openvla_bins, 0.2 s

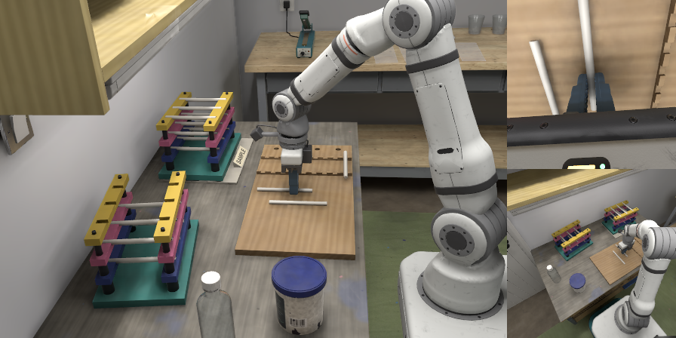R 101 46 1298, 6 87 49, 14 -49 86, 8. Base. Camera 706, -6 -87 -49

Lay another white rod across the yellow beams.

127 122 125 128 128 128 0 128 128 128
